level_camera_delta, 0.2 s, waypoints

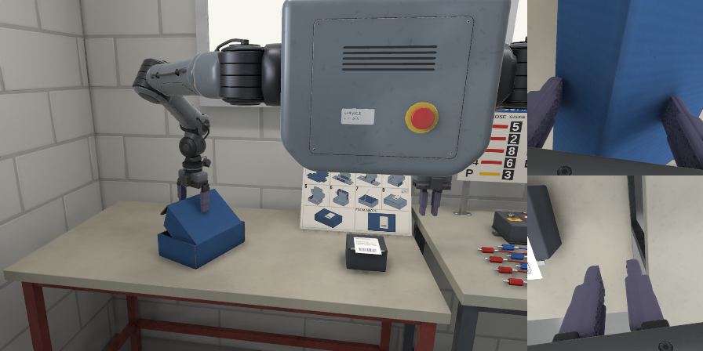R 491 397 1092, 0 100 1, 99 0 -10, 23. L -242 442 1274, -4 100 3, 82 5 -56, 94. Base. Camera 599, 0 26 97, 100 0 0

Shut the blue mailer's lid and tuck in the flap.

R501500500 L503517498493500490486 B500500500
